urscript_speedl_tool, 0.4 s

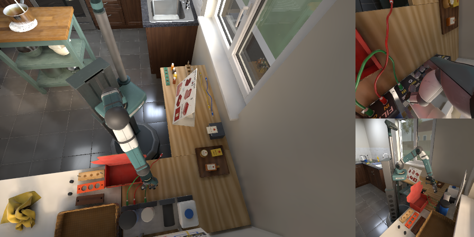R -123 1142 49, -38 72 -58, 84 53 12, 13, tips 17 27 106, 17 66 108, 6 44 74. Base. Camera 2037, 6 89 44, 100 -6 0

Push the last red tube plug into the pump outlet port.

speedl(in_tool([0.020, 0.175, -0.144, -0.20, 0.21, 0.37]), a=5)
rq_move(219)
set_thumb([0.000, 0.000, 0.000])
set_index([0.000, 0.000, 0.000])
set_middle([0.000, 0.000, 0.000])
set_base([0.000, 0.000, 0.000])
